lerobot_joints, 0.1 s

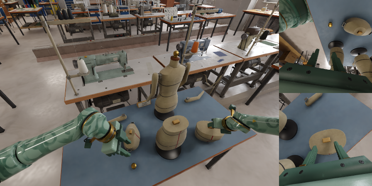R joints 77 59 -119 80 -139 30 60, 514 -451 159, 49 -8 -87, -19 -98 -2, 56. L joints 43 35 -63 116 -142 88 129, 353 40 262, -1 -49 -87, 100 -3 1, 42. Torso joints 444. Base. Head -2 41. Camera 119 -3 769, 75 -2 -66, -3 -100 0
{"right_j1.pos": 76.6, "right_j2.pos": 58.9, "right_j3.pos": -118.8, "right_j4.pos": 80.4, "right_j5.pos": -138.9, "right_j6.pos": 30.2, "right_j7.pos": 60.1, "right_grip.pos": 51, "left_j1.pos": 43.1, "left_j2.pos": 34.6, "left_j3.pos": -62.6, "left_j4.pos": 116.0, "left_j5.pos": -142.4, "left_j6.pos": 88.5, "left_j7.pos": 129.0, "left_grip.pos": 38, "t1.pos": 443.5, "forward.pos": 0.0, "left.pos": 0.0, "turn_left.pos": 0.0, "pan.pos": -1.7, "tilt.pos": 41.3}

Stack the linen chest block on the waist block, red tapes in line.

{"right_j1.pos": 74.2, "right_j2.pos": 55.3, "right_j3.pos": -118.4, "right_j4.pos": 74.3, "right_j5.pos": -137.0, "right_j6.pos": 28.4, "right_j7.pos": 59.7, "right_grip.pos": 51, "left_j1.pos": 43.1, "left_j2.pos": 34.6, "left_j3.pos": -62.6, "left_j4.pos": 115.9, "left_j5.pos": -142.4, "left_j6.pos": 88.5, "left_j7.pos": 128.9, "left_grip.pos": 38, "t1.pos": 443.5, "forward.pos": 0.0, "left.pos": 0.1, "turn_left.pos": 0.0, "pan.pos": -1.8, "tilt.pos": 41.3}
